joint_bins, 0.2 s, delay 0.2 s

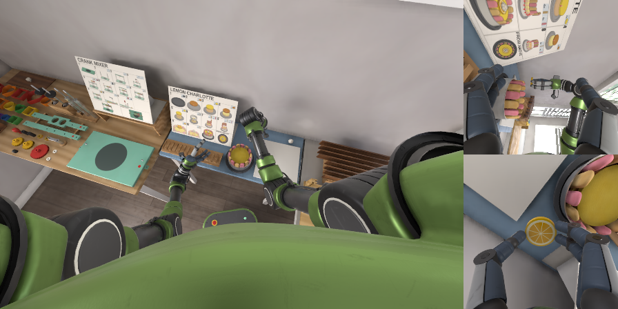R joints -9 10 91 -39 -89 -108, 554 -215 134, 0 0 -100, -40 91 0, 46, tips 0 -33 145, 12 30 146, -12 30 146. L joints 6 -1 54 142 -92 41, 511 82 152, 66 -75 1, 0 1 100, 116, tips 0 67 146, 12 -66 147, -12 -65 147. Torso joints 770. Base. Camera 93 -8 933, 41 -6 -91, -14 -99 0

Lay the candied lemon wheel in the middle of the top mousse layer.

111 117 137 129 131 128 63 128 128 128 128 128 128 128 128 128 128 128 128 128 128 128 235 128 128 128 128 128 128 128 128 128 128 128 128 128
